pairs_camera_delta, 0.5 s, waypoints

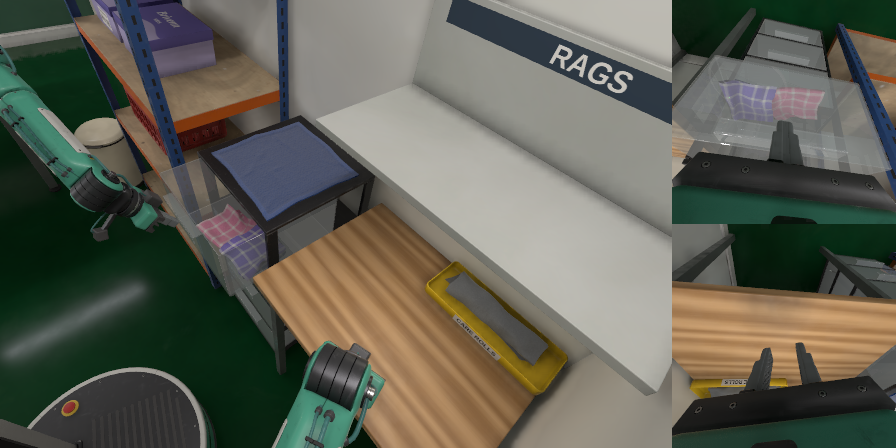R 35 271 646, 15 34 93, -82 -47 31, 32. L -429 -6 908, 33 31 89, -64 -62 45, 0. Base. Camera 1575, 9 -65 -76

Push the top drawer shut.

R: position x=+0 y=+0 z=+0 rotation rx=+0.1 ry=+0.0 rz=+0.0 | L: position x=+51 y=-30 z=+32 rotation rx=+0.2 ry=+0.1 rz=-0.2 | base forward=+0 left=+0 turn_left=+0.0
